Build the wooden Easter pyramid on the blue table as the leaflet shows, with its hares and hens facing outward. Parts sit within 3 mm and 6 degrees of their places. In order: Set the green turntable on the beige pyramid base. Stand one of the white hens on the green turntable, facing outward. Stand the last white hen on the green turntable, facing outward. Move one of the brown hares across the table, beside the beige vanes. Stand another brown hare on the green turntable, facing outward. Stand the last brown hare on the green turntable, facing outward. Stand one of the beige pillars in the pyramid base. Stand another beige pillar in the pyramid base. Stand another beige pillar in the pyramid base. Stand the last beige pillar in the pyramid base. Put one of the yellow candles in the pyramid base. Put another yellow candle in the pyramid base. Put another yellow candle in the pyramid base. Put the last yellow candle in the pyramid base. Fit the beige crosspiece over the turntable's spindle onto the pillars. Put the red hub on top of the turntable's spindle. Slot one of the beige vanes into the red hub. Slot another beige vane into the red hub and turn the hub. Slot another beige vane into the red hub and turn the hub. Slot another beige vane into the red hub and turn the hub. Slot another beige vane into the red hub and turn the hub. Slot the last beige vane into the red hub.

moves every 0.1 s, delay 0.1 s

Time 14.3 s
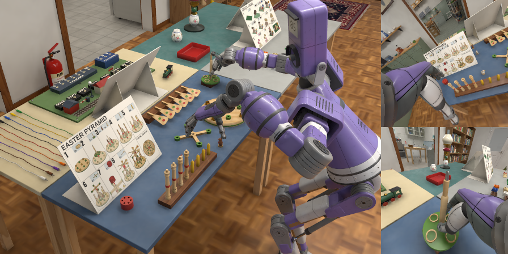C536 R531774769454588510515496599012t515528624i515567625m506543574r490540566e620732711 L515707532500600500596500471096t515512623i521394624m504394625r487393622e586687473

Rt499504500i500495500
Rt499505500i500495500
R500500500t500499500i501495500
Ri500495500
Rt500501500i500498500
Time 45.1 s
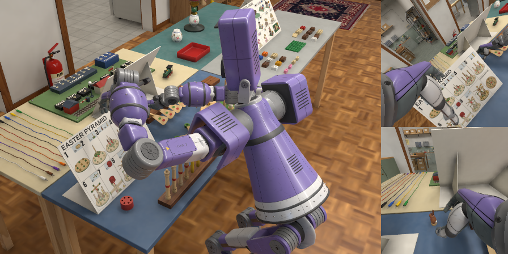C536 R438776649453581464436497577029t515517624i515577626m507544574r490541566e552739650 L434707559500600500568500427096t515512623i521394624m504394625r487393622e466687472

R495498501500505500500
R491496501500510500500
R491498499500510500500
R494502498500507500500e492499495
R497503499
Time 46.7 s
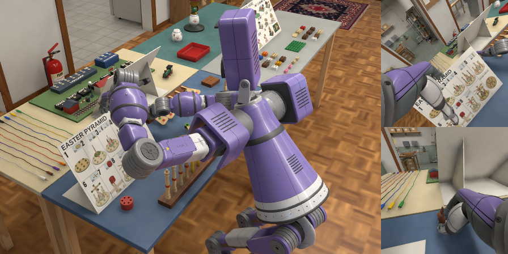C536 R428786645449581471447497585014t515526624i515565626m507544574r490541566e541742640 L434707559500600500568500427096t515512623i521394624m504394625r487393622e466687472

Rt500505500i501494500
Rt500505500i501494500
Rt500501499i500497499
Rt501505498i501493497m500499499r500500499
R500499500t501509497i501490496m500500497r500500497
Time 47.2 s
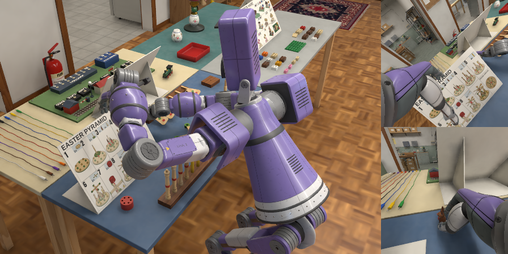C536 R428786645449581471447497585009t515528625i515560626m507544574r490541566e541743639 L434707559500600500568500427096t515512623i521394624m504394625r487393622e466687473

R500494500500497500500t501510498i501492498
R501488501500493500500i501493498m500500497r500500497
R507486501500486500500m500500497r500500497
R515486500500480500500i501492497m500500497
R527489499500475500500m500500497r500501497e525488527
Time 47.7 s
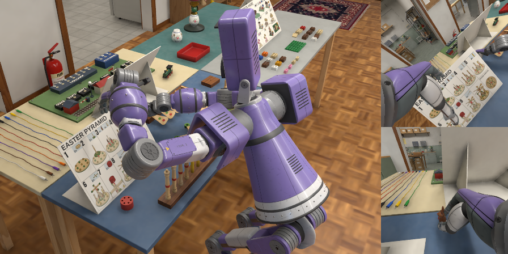C536 R430782645454581464436497577007t515529624i516559626m507544569r490541561e543740642 L434707558500600500568500427096t515512623i521394624m504394625r487393622e466687472

R536490497500472500500
R544492496499471500500m500500497r500501497
R547495494499471500500
R546498494499471500500m500500497r500501498
R543501494499471500500
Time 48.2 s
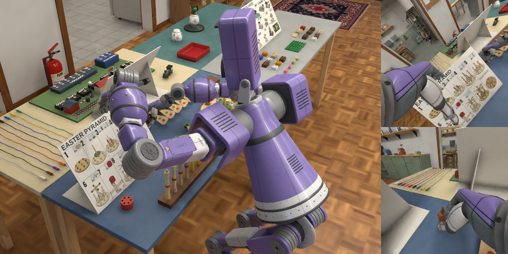C536 R450778642475581447408497538007t515529624i516559625m507544565r490542557e558737655 L434707559500600500568500427096t515512623i521394624m504394625r487393622e466687472

R532505495499472499500
R522508497499474499500
R510510498499481500500
R504511499500488500500
R501508499
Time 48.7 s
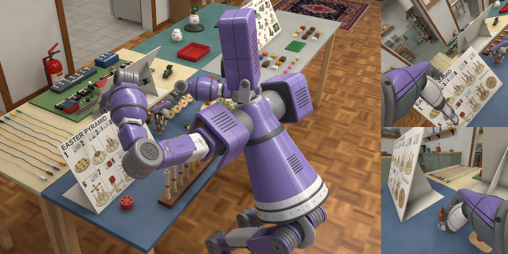C536 R463781641498581441400497499007t515529624i516559625m507544563r490543556e561740654 L434707559500600500568500427096t515512623i521394624m504394625r487393622e466687472

hold
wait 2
R500502500
R500504500500500499500
R500506500500500498500
R500506500
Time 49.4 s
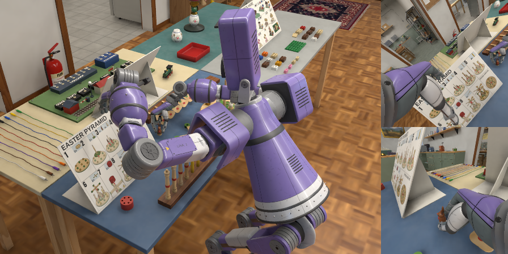C536 R464784640500581441400498496007t515529624i516559625m507544563r490543556e558741653 L434707559500600500568500427096t515512623i521394624m504394625r487393622e466687472

R500506500500500499500
R500506500
R499505500
hold
hold
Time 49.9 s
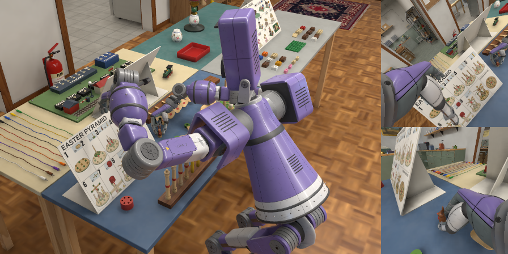C536 R464787640502581441400499496007t515529624i516559625m507544563r490543556e557742652 L434707559500600500568500427096t515512623i521394624m504394625r487393622e466687472

hold
R500501500t500505499i501495499
Rt500501500i500499500
Rt500499500i500501500
Rt500499500i500501500
R500501500t500498500i500502500
R500499501t500497500i499503500
R500491506t500493500i499509500m500500502r500499503
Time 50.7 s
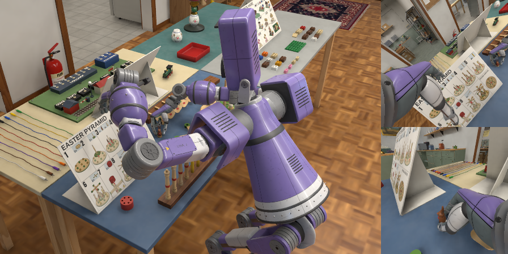C536 R463787640502581441400499496011t515527625i516561626m507544563r490543556e557742652 L434707559500600500568500427096t515512623i521394624m504394625r487393622e466687472

R500481512500499500500t500489500i500514500m500500504r500499505
R500474515502497500500t500492500m500498505r500499505
R500470512504493500500t500496500m499499507r500499505
R501466501507489501500i500502500m499500506r500499505e492476507
R504463488508485502500m500501505
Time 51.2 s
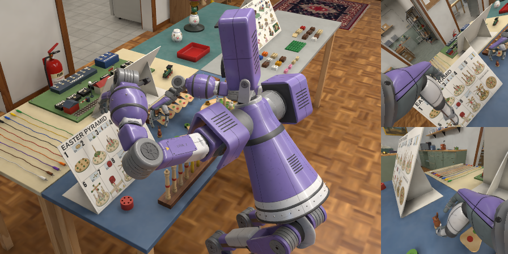C536 R464778646504582444400499491027t515517625i515576626m507543569r490541562e555736653 L434707559500600500568500427096t515512623i521394624m504394625r487393622e466687472

R509465470510481503500
R513469456511479504500m500500501
R515480444511478505500
R517491439511478506500e502497502
R517499439510477506500e499500499
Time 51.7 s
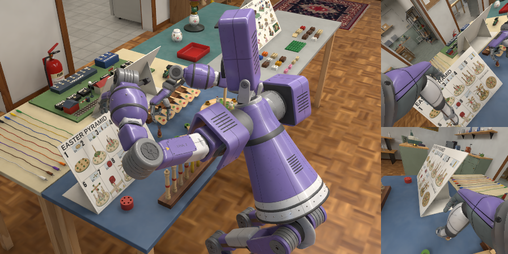C536 R469762630514592463409498460028t515516625i515576626m506543574r490540565e556729657 L434707558500600500568500427096t515512623i521394624m504394625r487393622e466687472

R516502445509478507500e495501497
R513503458507482506500e496503497
R509501472505486505500e496501497
R505500486502492503500
hold
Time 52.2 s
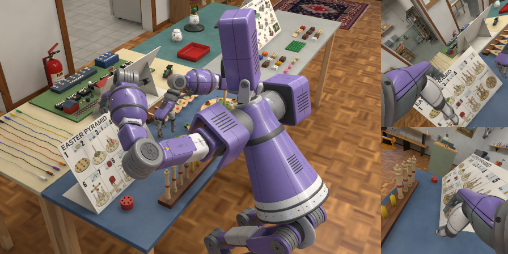C536 R476762607513598482428497431028t515516625i515576626m506543574r490540566e554729656 L434707558500600500568500427096t515512623i521394624m504394625r487393622e466687472

hold
hold
B500499501
B499496502
B497492504
